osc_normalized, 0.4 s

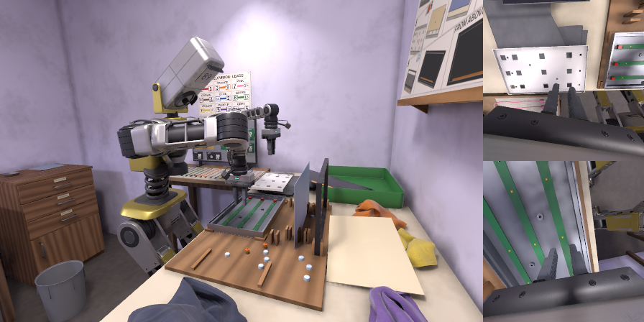R 280 56 49, 0 0 -100, -99 14 0, 25. L 359 360 203, 0 0 -100, -36 -93 0, 18. Base. Camera 550 -805 401, -28 94 -20, 96 28 -4

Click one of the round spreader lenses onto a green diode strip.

[0.096, -0.462, 0.134, 0.011, -0.005, -0.302, 0.55, 0.000, 0.000, 0.000, 0.000, 0.000, 0.000, 0.67, 0.000, 0.000, 0.000]
